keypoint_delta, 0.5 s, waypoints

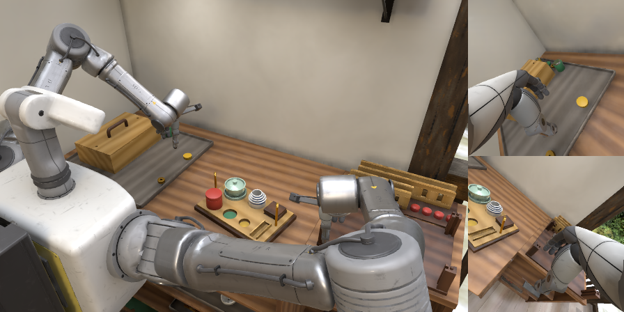R 229 689 668, 0 100 0, 41 0 91, 70, tips 12 8 134, 25 94 136, 6 94 135, -11 94 131. L -251 732 1172, -1 100 2, 58 2 -81, 65, tips 12 -10 134, 26 -91 135, 7 -91 135, -11 -43 71. Base. Camera 866, -1 57 82, 100 2 0

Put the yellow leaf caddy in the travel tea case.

R500501500499499495503499503t500499500m500500500r500500500 L387497664501502499499499509t500501500i500501500m500501500r500500500 B500500500
